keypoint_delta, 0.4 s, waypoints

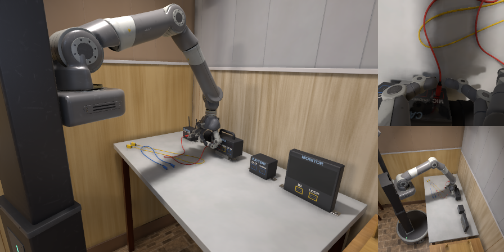R 112 409 1054, -4 100 4, -66 -6 75, 15, tips 0 -20 158, 30 125 157, 0 18 160, -30 124 158. Base. Camera 462, 0 27 96, 100 -2 0

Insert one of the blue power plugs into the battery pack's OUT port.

R473470482496499502505499497t500499500i500500500m500500500r500501500
